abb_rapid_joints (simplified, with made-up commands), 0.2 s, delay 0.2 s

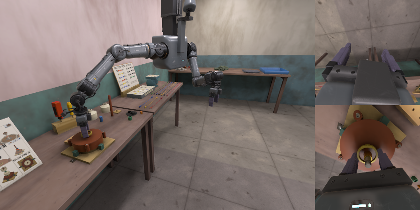R joints 19 96 -93 48 -24 46 8, 68 -871 911, 0 0 -100, -90 44 0, 58. L joints 24 -10 -40 89 19 -115 27, 461 -45 949, 0 0 -100, 7 -100 0, 94. Torso joints 487. Base. Camera 890 -1097 1374, -65 66 -38, 72 70 -3
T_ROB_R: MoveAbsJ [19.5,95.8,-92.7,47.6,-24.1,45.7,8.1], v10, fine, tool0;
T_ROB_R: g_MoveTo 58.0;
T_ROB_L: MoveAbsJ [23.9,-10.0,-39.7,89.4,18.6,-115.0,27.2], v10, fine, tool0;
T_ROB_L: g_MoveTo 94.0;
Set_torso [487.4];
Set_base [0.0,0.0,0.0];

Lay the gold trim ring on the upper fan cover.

T_ROB_R: MoveAbsJ [19.6,94.8,-93.5,47.2,-23.0,45.1,8.9], v20, fine, tool0;
T_ROB_R: g_MoveTo 48.1;
T_ROB_L: MoveAbsJ [23.9,-9.9,-39.7,89.6,18.6,-115.2,27.1], v10, fine, tool0;
Set_base [0.0,-0.1,0.0];
